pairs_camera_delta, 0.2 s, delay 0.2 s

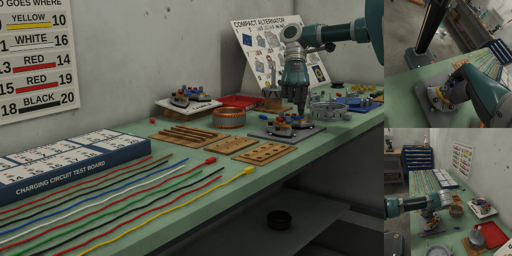R 312 -52 1318, 4 96 26, -17 26 -95, 2, tips 15 34 124, 16 57 125, 7 45 63, -10 43 57, -22 42 51. Base. Camera 368, -4 -96 -27

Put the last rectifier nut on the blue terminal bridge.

position x=+1 y=-1 z=+1 rotation rx=+2.1 ry=+40.8 rz=+11.0 grip=-2 thumb thumb_x=+3 thumb_y=+12 thumb_z=-3 index index_x=+1 index_y=-10 index_z=-3 middle middle_x=+0 middle_y=+0 middle_z=+0 ring ring_x=+0 ring_y=+1 ring_z=-1 little little_x=+1 little_y=-1 little_z=+1 | base forward=+0 left=+0 turn_left=+0.0
